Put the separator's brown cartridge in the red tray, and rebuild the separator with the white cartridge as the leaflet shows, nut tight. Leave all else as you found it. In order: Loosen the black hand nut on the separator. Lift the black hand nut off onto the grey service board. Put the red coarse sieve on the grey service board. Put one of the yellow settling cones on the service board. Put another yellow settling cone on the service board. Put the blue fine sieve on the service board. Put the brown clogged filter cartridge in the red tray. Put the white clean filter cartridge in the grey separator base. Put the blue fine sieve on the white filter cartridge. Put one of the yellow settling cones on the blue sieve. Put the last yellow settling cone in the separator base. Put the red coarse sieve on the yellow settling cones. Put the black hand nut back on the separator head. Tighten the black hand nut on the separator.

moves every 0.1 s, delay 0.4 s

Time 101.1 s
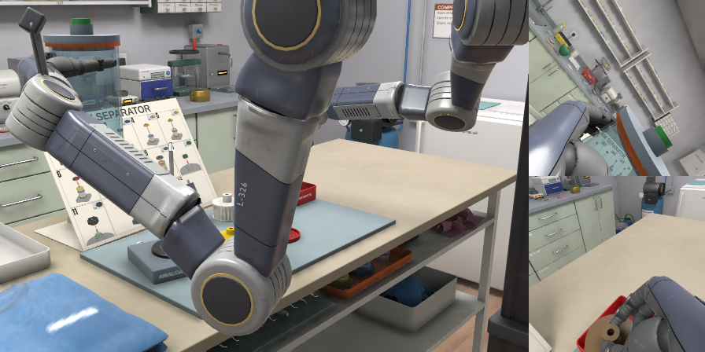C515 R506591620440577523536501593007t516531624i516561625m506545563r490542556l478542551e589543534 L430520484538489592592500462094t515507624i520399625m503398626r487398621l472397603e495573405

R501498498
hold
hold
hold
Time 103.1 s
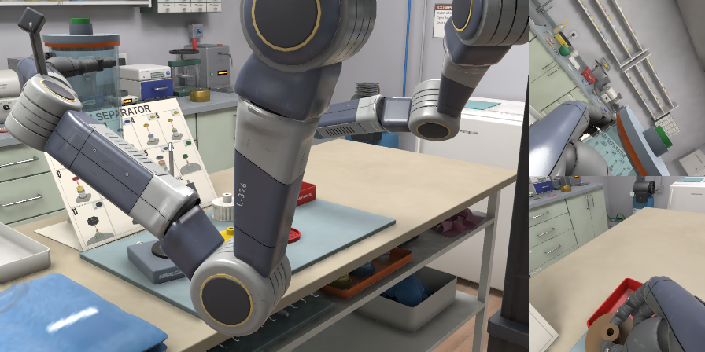C515 R498600614441576527541500591007t516530624i516561625m506545563r490542556l478542551e581547532 L430520483538488592592500462094t515507624i520399625m504398626r487398621l472397603e495573405

hold
hold
hold
R511515504 Lt502463502
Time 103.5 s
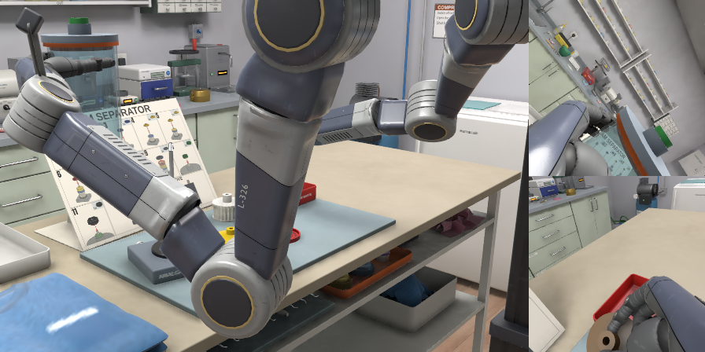C515 R495602612440575528540498592012t514521625i518551621m506545563r490542556l478542551e578547531 L430520482538488592592500462094t515507624i520399625m504398626r487398621l472397603e495572405

R512509504
R511504504
R510499504
R510494503
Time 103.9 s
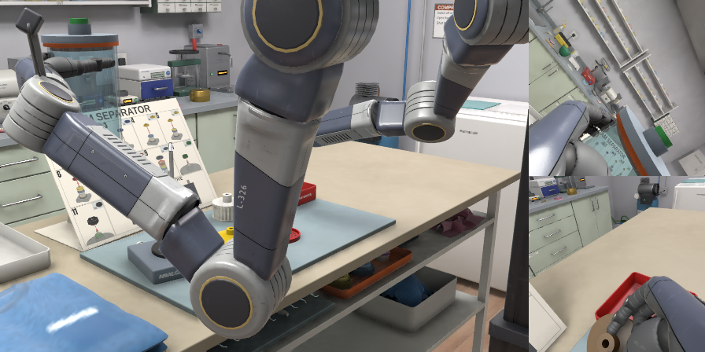C515 R494602612440575528539498592013t513519625i519550621m506545563r490542556l478542551e577548531 L430520482538488592592500462094t515507624i520399625m504398626r487398621l472397603e495572405

R508490502
R505485501t500515496i501489496
R502480500e504492506
R505481504
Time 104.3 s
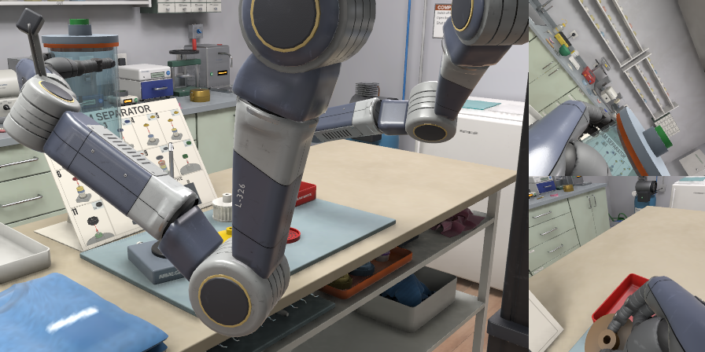C515 R496601613441576527541500591011t515524625i517554623m506545563r490542556l478542551e579548531 L430520483538488592592500462094t515507624i520399625m504398626r487398621l472397603e495573405

R510485509
R516491515
R520496519
R521499521t501512497i503486494
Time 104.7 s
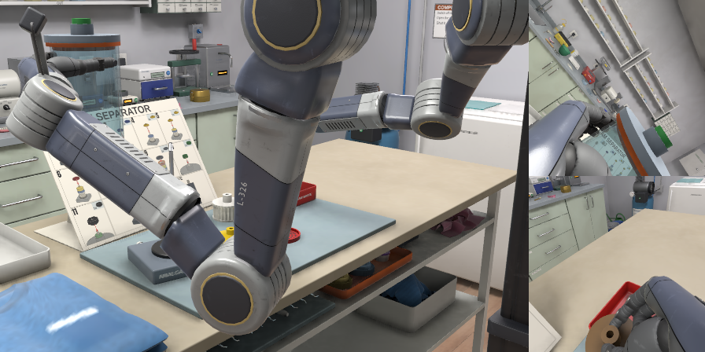C515 R497596614441577527541500591008t514528624i516558625m506545563r490542556l478542551e582546532 L430520484538489592592500462094t515507624i520399625m504398626r487398621l472397603e495573405

R520499521
R518499517e501492506
R513499511e500493505
R507498505e498496503
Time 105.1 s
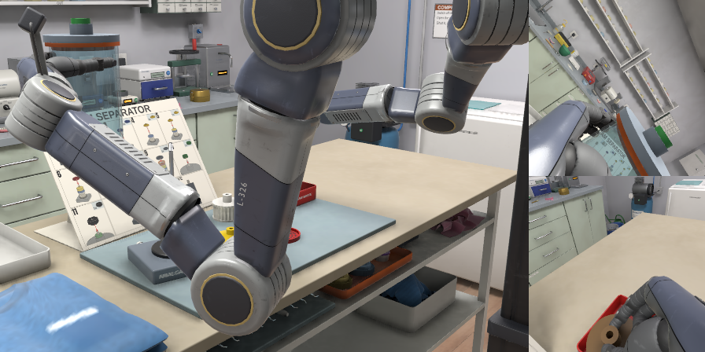C515 R504592621442577526541500591009t514528624i516558625m506545563r490542556l478542551e584544534 L430520483538488592592500462094t515507624i520399625m504398626r487398621l472397603e496572405

Re498499501
hold
hold
R501504499497500502500
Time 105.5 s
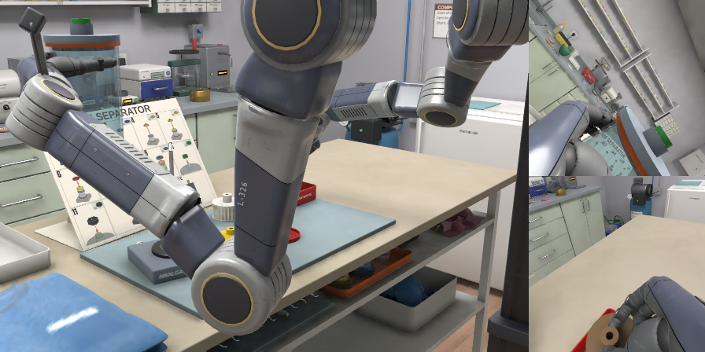C515 R511592628442577526541500591009t512527624i517557624m506545563r490542556l478542551e586541536 L430520484538489592592500462094t515507624i520399625m504398626r487398621l472397603e496572405

R501509500494500505500
R502514501491500508500
R502519501489500509500
R502523500492500506500
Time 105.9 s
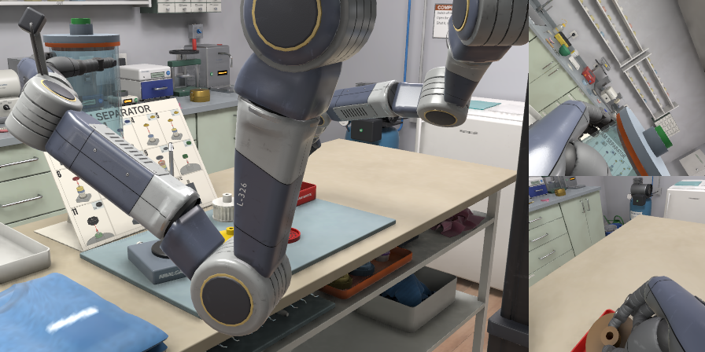C515 R511593629441577526541501591009t512527624i517557624m506545563r490542556l478542551e586541536 L430520484538488592592500462094t515507624i520399625m504398626r487398621l472397603e495573405

R501523499
R501519498500501501500
R501513498
R501506498
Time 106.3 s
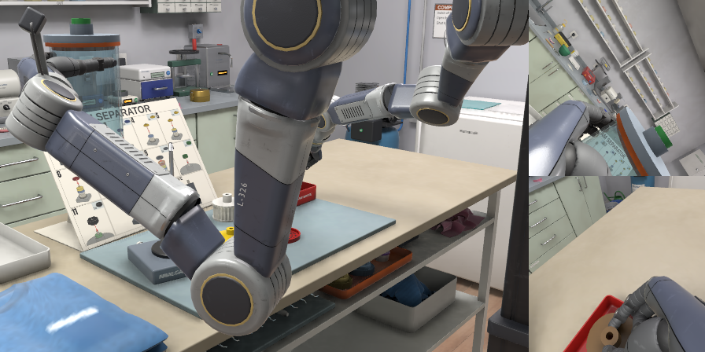C515 R511601629433572516540518590009t512527624i517557624m506545563r490542556l478542551e582541536 L430520484538489592592500462094t515507624i520399625m504398626r487398621l472397603e495573405

hold
Rt503512498
hold
hold
